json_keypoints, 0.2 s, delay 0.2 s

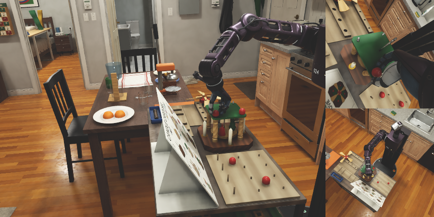R 522 -31 164, 24 10 -97, -88 -40 -26, 34, tips 13 16 104, 20 63 105, 5 63 105, -8 34 55, -18 33 50. Base. Camera 792 913 617, -5 -91 -40, -100 8 -5
{"arm": {"points": [493.1, -43.1, 280.4, 545.4, -20.3, 171.4, 497.9, -41.5, 157.5], "thumb": [12.6, 16.2, 104.2], "index": [20.4, 62.7, 104.8], "middle": [4.8, 62.6, 104.9], "ring": [-8.0, 33.7, 55.3], "little": [-18.2, 32.9, 50.1]}, "base": [0.0, 0.0, 0.000]}

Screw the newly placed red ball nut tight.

{"arm": {"points": [493.0, -42.6, 280.2, 541.7, -21.7, 170.2, 501.7, -39.5, 158.4], "thumb": [12.6, 20.2, 104.2], "index": [20.4, 58.7, 104.8], "middle": [5.8, 58.6, 104.9], "ring": [-8.3, 33.1, 54.9], "little": [-18.0, 33.0, 49.6]}, "base": [0.0, 0.1, 0.000]}
